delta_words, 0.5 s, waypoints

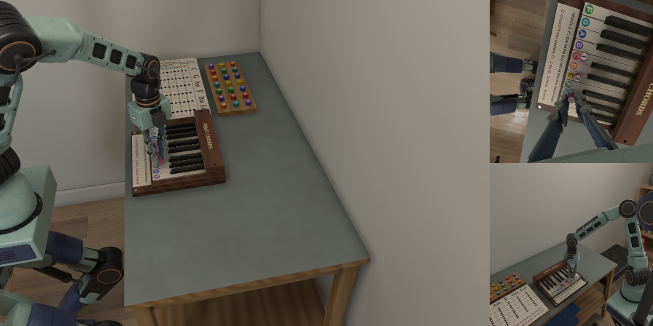R -257 760 910, -1 100 0, 73 0 68, 15. Base. Camera 839, -1 66 75, 100 1 0

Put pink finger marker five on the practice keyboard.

R right 1 down 13 tipaway 0 close 5 B500500500
